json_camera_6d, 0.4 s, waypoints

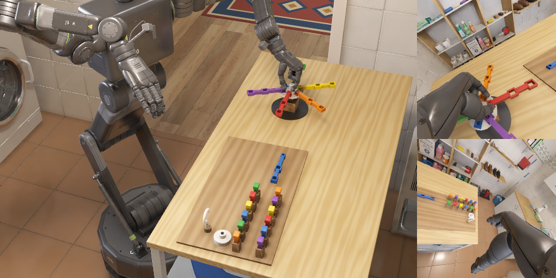R -171 -105 1681, 3 77 63, 68 45 -58, 96, tips 15 -12 123, 21 106 124, 4 106 125, -13 107 122, -28 104 102. L 293 -188 2162, -3 89 45, -92 -20 33, 8, tips 16 -31 124, 16 -62 126, 7 -45 63, -10 -43 56, -22 -42 51. Base. Camera 1352, -3 -78 -63
{"right": {"position": [-0.171, -0.105, 1.681], "rotation": [0.734, -0.445, 0.512, 0.678, 0.449, -0.582], "gripper": 0.096, "thumb": [0.015, -0.012, 0.123], "index": [0.021, 0.106, 0.124], "middle": [0.004, 0.106, 0.125], "ring": [-0.013, 0.107, 0.122], "little": [-0.028, 0.104, 0.102]}, "left": {"position": [0.293, -0.188, 2.162], "rotation": [-0.381, 0.404, -0.831, -0.924, -0.198, 0.327], "gripper": 0.008, "thumb": [0.016, -0.031, 0.124], "index": [0.016, -0.062, 0.126], "middle": [0.007, -0.045, 0.063], "ring": [-0.010, -0.043, 0.056], "little": [-0.022, -0.042, 0.051]}, "base": [0.000, 0.000, 0.000]}

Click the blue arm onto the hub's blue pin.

{"right": {"position": [-0.171, -0.105, 1.682], "rotation": [0.734, -0.445, 0.513, 0.678, 0.449, -0.582], "gripper": 0.096, "thumb": [0.015, -0.012, 0.123], "index": [0.021, 0.106, 0.124], "middle": [0.004, 0.106, 0.125], "ring": [-0.013, 0.107, 0.122], "little": [-0.028, 0.104, 0.102]}, "left": {"position": [0.280, -0.152, 2.088], "rotation": [-0.371, 0.505, -0.779, -0.929, -0.196, 0.315], "gripper": 0.015, "thumb": [0.016, -0.026, 0.124], "index": [0.015, -0.068, 0.126], "middle": [0.007, -0.044, 0.071], "ring": [-0.010, -0.040, 0.063], "little": [-0.022, -0.040, 0.056]}, "base": [0.000, 0.000, 0.000]}
